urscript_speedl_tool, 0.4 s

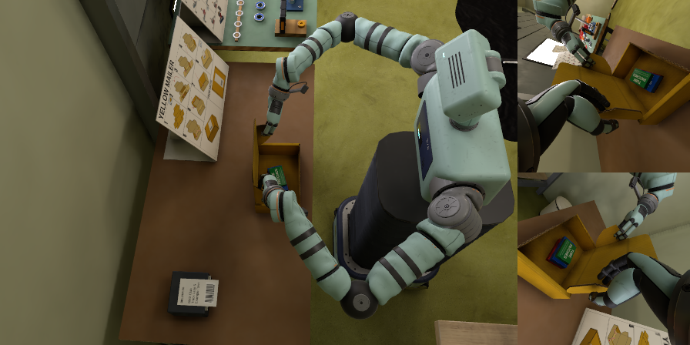R -22 1187 714, -35 94 -2, -16 -8 -98, 26, tips 13 19 104, 18 57 105, 4 57 105. L -34 1184 491, -35 94 5, 7 8 -99, 26, tips 13 -19 104, 18 -57 105, 4 -57 105. Base. Camera 2183, -4 90 43, 100 4 0

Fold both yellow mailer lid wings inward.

speedl(in_tool([-0.017, -0.022, -0.086, 0.06, 0.32, 0.24]), a=5) # right
rq_move(160) # right
set_thumb([0.000, -0.005, 0.000]) # right
set_index([0.001, 0.009, 0.000]) # right
set_middle([0.000, 0.008, 0.000]) # right
speedl(in_tool([-0.015, 0.024, -0.086, -0.06, 0.31, -0.24]), a=5) # left
rq_move(160) # left
set_thumb([0.000, 0.005, 0.000]) # left
set_index([0.000, -0.011, 0.000]) # left
set_middle([-0.003, -0.010, 0.000]) # left
set_base([0.000, 0.000, 0.000])
